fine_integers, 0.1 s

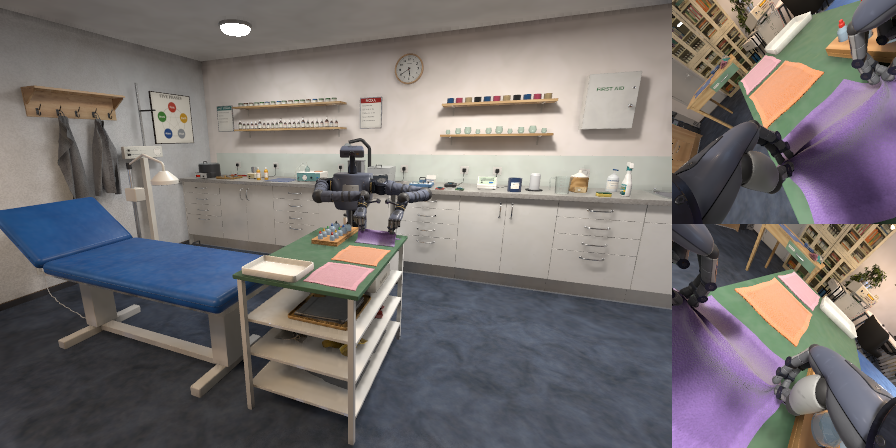R 508 161 68, 2 0 -100, 100 -4 2, 0, tips 18 44 122, 27 57 125, 9 55 124, -10 43 56, -22 42 51. L 545 359 69, 2 0 -100, -94 34 -2, 3, tips 17 -42 122, 24 -60 125, 6 -60 125, -10 -42 56, -22 -42 51. Base. Camera 2617 545 625, -94 -25 -24, -25 97 -1
50772,16133,6811,22571,21638,191,0,1751,4391,12228,2669,5670,12530,910,5472,12447,-982,4282,5567,-2213,4227,5077,54503,35949,6866,-17981,25616,-212,255,1747,-4249,12192,2434,-6028,12510,595,-5980,12454,-1033,-4244,5608,-2173,-4170,5137,0,0,0

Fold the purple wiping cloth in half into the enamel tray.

50739,16144,8630,22562,21638,187,0,1936,7133,10743,2054,3926,11743,544,3948,11627,-1032,4274,5585,-2179,4230,5068,54515,35970,8636,-17985,25626,-206,9,1964,-6780,10858,2096,-4379,11848,533,-4522,11732,-1056,-4278,5590,-2121,-4164,5124,2,0,2
